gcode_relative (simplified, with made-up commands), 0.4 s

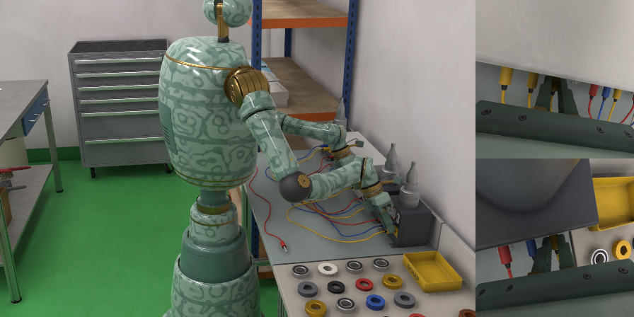R 448 -445 58, 29 -42 -86, -17 -90 39, 12. L 509 -138 57, 31 -35 -89, -19 -94 30, 12. Base. Camera -473 -1634 908, 30 87 -39, 94 -33 0

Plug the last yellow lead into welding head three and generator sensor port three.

T1 G91 G1 X0.2 Y0.4 Z0.6 A-0.1 B-0.2 C-0.1 S22.2
T2 G91 G1 X0.9 Y-0.1 Z0.6 A0.3 B0.2 C0.0 S27.1
M100 (base) -0.8 0.3 0.0
